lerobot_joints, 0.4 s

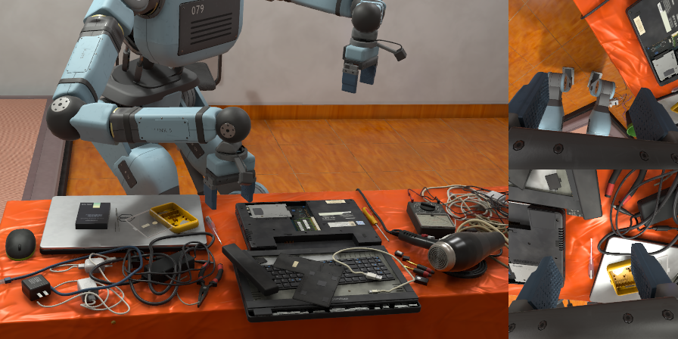R joints 32 53 -28 92 60 -99 44, 582 -503 156, -1 1 -100, -43 -90 0, 80. L joints 83 13 -79 82 82 -98 68, 628 -3 319, 0 0 -100, 0 -100 0, 94. Torso joints 293. Camera 1372 -1628 850, -50 76 -41, 82 57 6
{"right_j1.pos": 31.6, "right_j2.pos": 53.0, "right_j3.pos": -28.3, "right_j4.pos": 92.2, "right_j5.pos": 59.5, "right_j6.pos": -99.4, "right_j7.pos": 44.3, "right_grip.pos": 85, "left_j1.pos": 82.8, "left_j2.pos": 12.6, "left_j3.pos": -79.3, "left_j4.pos": 81.9, "left_j5.pos": 81.6, "left_j6.pos": -98.0, "left_j7.pos": 68.2, "left_grip.pos": 100, "t1.pos": 292.6}

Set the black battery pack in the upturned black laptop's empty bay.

{"right_j1.pos": 32.7, "right_j2.pos": 52.0, "right_j3.pos": -29.0, "right_j4.pos": 89.6, "right_j5.pos": 58.6, "right_j6.pos": -98.5, "right_j7.pos": 42.8, "right_grip.pos": 45, "left_j1.pos": 82.7, "left_j2.pos": 12.6, "left_j3.pos": -79.3, "left_j4.pos": 81.8, "left_j5.pos": 81.7, "left_j6.pos": -98.0, "left_j7.pos": 68.1, "left_grip.pos": 100, "t1.pos": 292.6}
